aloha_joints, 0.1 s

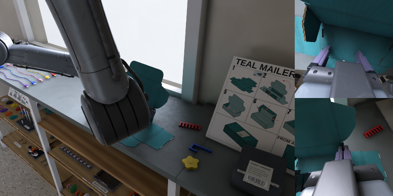R joints 1 22 -63 83 43 -33 34, 421 -132 51, 77 -3 -64, -4 -100 1, 6. L joints 2 -6 -33 71 16 -76 15, 369 14 15, 0 0 -100, -7 -100 0, 83. Torso joints 708. Base. Camera -153 -593 565, 66 54 -52, 63 -78 -2
[0.035, -0.106, -0.585, 1.240, 0.271, -1.319, 0.256, 0.89, 0.010, 0.390, -1.093, 1.453, 0.757, -0.577, 0.594, 0.07, 0.708, 0.000, 0.000, 0.000]

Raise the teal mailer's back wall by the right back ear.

[0.031, -0.110, -0.571, 1.214, 0.272, -1.292, 0.265, 0.89, -0.016, 0.388, -1.109, 1.447, 0.796, -0.544, 0.588, 0.28, 0.708, 0.000, 0.000, 0.000]
